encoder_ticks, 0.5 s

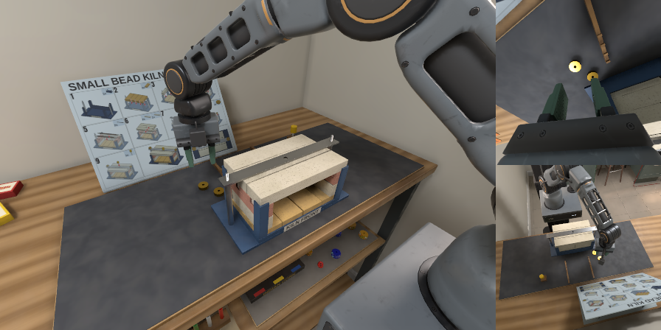R joints -23 42 77 0 62 41, 564 217 112, 0 0 -100, -31 -95 0, 41. Torso joints 518. Base. Camera 109 361 410, 70 -43 -57, -53 -85 -1
1783,2528,2919,2048,2748,2515,41,518,0,0,2048

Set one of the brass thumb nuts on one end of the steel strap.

1780,2591,2909,2048,2695,2490,41,518,0,0,2048
